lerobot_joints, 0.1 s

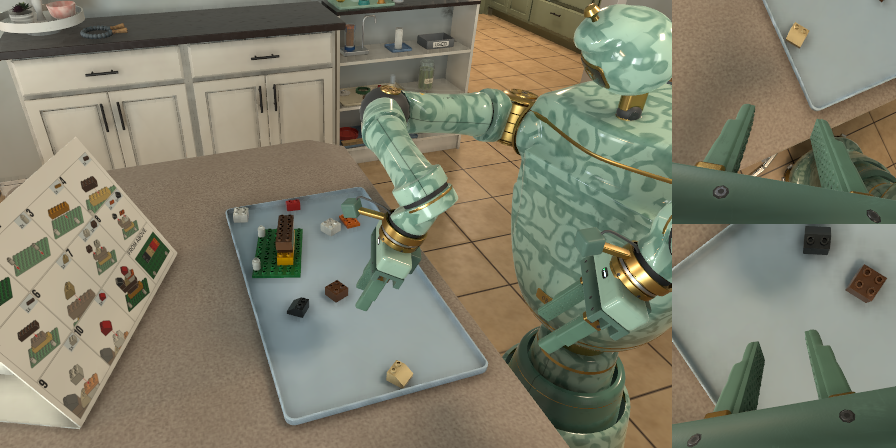R joints 112 12 -95 87 -139 117 66, 559 -54 107, 32 -21 -92, -53 -85 1, 37. L joints 78 60 -37 134 -125 110 -12, 427 195 187, 40 -40 -82, -71 -71 0, 50. Torso joints 283. Base. Camera 923 513 707, -40 -72 -57, -88 48 0
{"right_j1.pos": 111.5, "right_j2.pos": 12.2, "right_j3.pos": -94.9, "right_j4.pos": 87.1, "right_j5.pos": -139.3, "right_j6.pos": 116.8, "right_j7.pos": 66.4, "right_grip.pos": 34, "left_j1.pos": 77.8, "left_j2.pos": 59.6, "left_j3.pos": -36.7, "left_j4.pos": 133.8, "left_j5.pos": -124.7, "left_j6.pos": 110.3, "left_j7.pos": -11.5, "left_grip.pos": 46, "t1.pos": 282.6, "forward.pos": 0.0, "left.pos": 0.0, "turn_left.pos": 0.0}

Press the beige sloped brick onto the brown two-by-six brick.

{"right_j1.pos": 110.3, "right_j2.pos": 5.0, "right_j3.pos": -95.6, "right_j4.pos": 79.0, "right_j5.pos": -139.8, "right_j6.pos": 120.0, "right_j7.pos": 72.3, "right_grip.pos": 34, "left_j1.pos": 77.7, "left_j2.pos": 59.7, "left_j3.pos": -36.6, "left_j4.pos": 133.8, "left_j5.pos": -124.6, "left_j6.pos": 110.2, "left_j7.pos": -11.5, "left_grip.pos": 46, "t1.pos": 282.6, "forward.pos": 0.0, "left.pos": 0.0, "turn_left.pos": 0.0}
